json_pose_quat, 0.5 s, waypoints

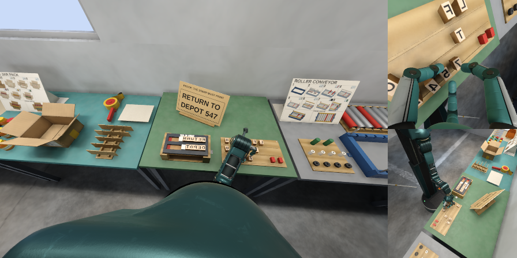R 485 -175 880, 11 -53 -84, -76 -59 28, 40, tips 0 -28 152, 25 14 152, -25 14 152. Base. Camera 101 20 1554, 57 16 -81, 27 -96 0
{"arm": {"position": [0.485, -0.175, 0.880], "rotation": [0.232, 0.875, -0.392, 0.164], "gripper": 0.040, "thumb": [0.000, -0.028, 0.152], "index": [0.025, 0.014, 0.152], "middle": [-0.025, 0.014, 0.152]}, "base": [0.000, 0.000, 0.000]}

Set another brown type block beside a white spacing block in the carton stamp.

{"arm": {"position": [0.483, -0.178, 0.863], "rotation": [0.231, 0.875, -0.392, 0.165], "gripper": 0.039, "thumb": [0.000, -0.029, 0.152], "middle": [-0.024, 0.014, 0.152]}, "base": [0.000, 0.000, -0.001]}
